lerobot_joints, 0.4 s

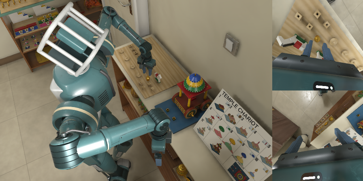R joints -22 135 28 113 -52 74 -143, 392 -277 345, 0 0 -100, 0 100 0, 110. L joints 61 95 -92 126 73 -64 98, 271 401 78, 0 0 -100, -89 46 0, 34. Torso joints 444. Base. Camera 432 -731 1238, -14 64 -76, 99 11 -9
{"right_j1.pos": -21.8, "right_j2.pos": 135.0, "right_j3.pos": 28.3, "right_j4.pos": 112.9, "right_j5.pos": -51.5, "right_j6.pos": 74.3, "right_j7.pos": -142.7, "right_grip.pos": 100, "left_j1.pos": 61.4, "left_j2.pos": 95.1, "left_j3.pos": -92.2, "left_j4.pos": 126.5, "left_j5.pos": 72.7, "left_j6.pos": -64.4, "left_j7.pos": 97.9, "left_grip.pos": 31, "t1.pos": 444.1, "forward.pos": 0.0, "left.pos": 0.0, "turn_left.pos": 0.0}

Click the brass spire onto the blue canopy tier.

{"right_j1.pos": -21.8, "right_j2.pos": 135.0, "right_j3.pos": 28.2, "right_j4.pos": 112.9, "right_j5.pos": -51.5, "right_j6.pos": 74.3, "right_j7.pos": -142.7, "right_grip.pos": 100, "left_j1.pos": 59.5, "left_j2.pos": 92.9, "left_j3.pos": -93.7, "left_j4.pos": 124.7, "left_j5.pos": 70.2, "left_j6.pos": -61.7, "left_j7.pos": 99.4, "left_grip.pos": 31, "t1.pos": 444.1, "forward.pos": 0.1, "left.pos": 0.0, "turn_left.pos": 0.0}
